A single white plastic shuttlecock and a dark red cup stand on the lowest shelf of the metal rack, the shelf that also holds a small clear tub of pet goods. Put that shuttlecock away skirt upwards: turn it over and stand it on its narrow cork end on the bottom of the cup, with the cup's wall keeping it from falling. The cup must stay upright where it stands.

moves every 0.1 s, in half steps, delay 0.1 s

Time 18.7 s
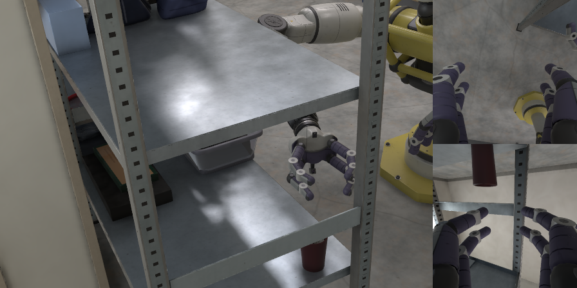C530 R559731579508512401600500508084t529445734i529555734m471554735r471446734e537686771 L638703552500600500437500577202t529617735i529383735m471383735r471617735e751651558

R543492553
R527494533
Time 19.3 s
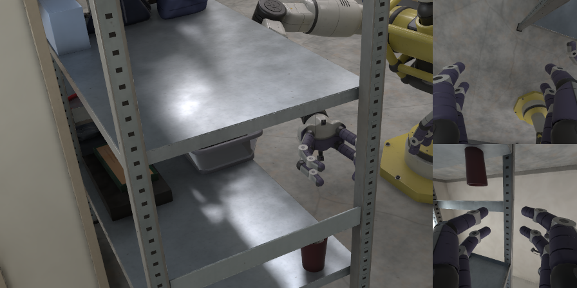C530 R567729589509514401600500509084t529445734i529555734m471554735r471446734e536673779 L638703552500600500437500577202t529617735i529383735m471383735r471617735e751651558

hold
hold
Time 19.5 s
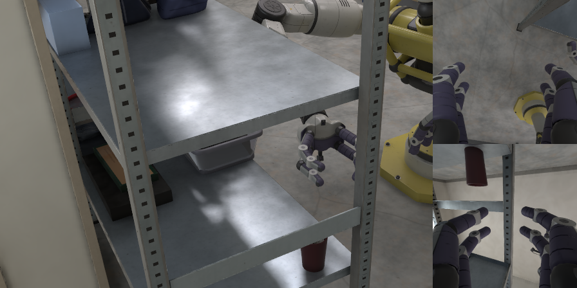C530 R567729589510514401600500510084t529445734i529555734m471554735r471446734e536673779 L638703552500600500437500577202t529617735i529383735m471383735r471617735e751651558

hold
hold
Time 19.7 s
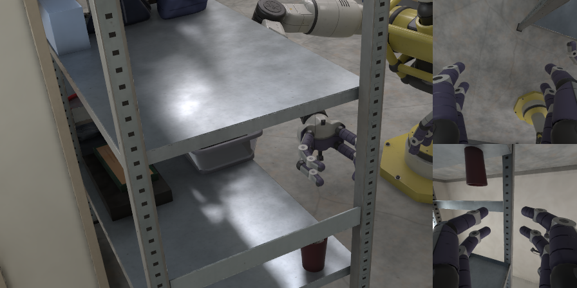C530 R567729589510514401600500510084t529445734i529555734m471554735r471446734e536674779 L638703552500600500437500577202t529617735i529383735m471383735r471617735e751651558

hold
hold
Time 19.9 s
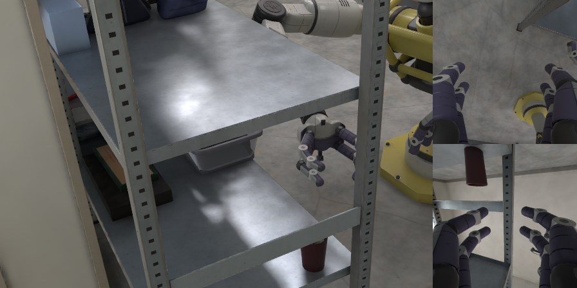C530 R567729589510514401599500510084t529445734i529555734m471554735r471446734e536674779 L638703552500600500437500577202t529617735i529383735m471383735r471617735e751651558

hold
hold
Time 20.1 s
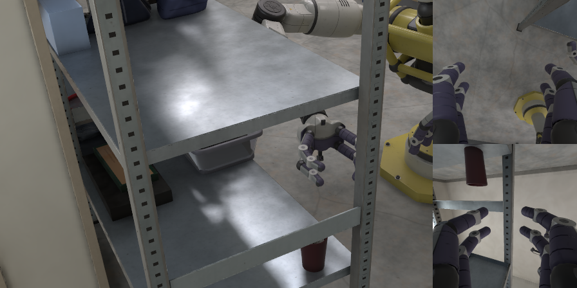C530 R567729589510514401599500510084t529445734i529555734m471554735r471446734e536674779 L638703552500600500437500577202t529617735i529383735m471383735r471617735e751651558

hold
hold
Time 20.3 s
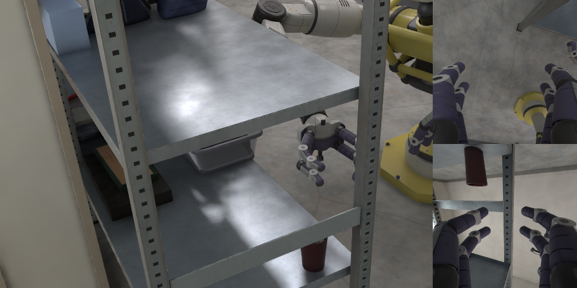C530 R567729589510514401599500510084t529445734i529555734m471554735r471446734e536674779 L638703552500600500437500577202t529617735i529383735m471383735r471617735e751651558

done
